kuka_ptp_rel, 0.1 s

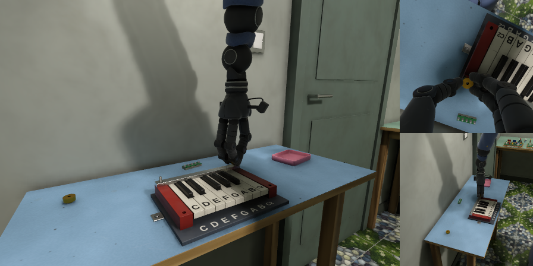R joints 137 29 121 124 23 9 94, 330 -730 867, -1 0 -100, 87 49 -1, 12, tips 0 -19 176, 15 15 177, -15 17 178. Torso joints 665. Base. Camera 608 -241 1047, -33 -92 -20, -94 34 -1

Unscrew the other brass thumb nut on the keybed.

PTP_REL {A1 -0.88, A2 -0.42, A3 -0.36, A4 -0.14, A5 1.21, A6 0.15, A7 -10.47}
GRIP(0.0)
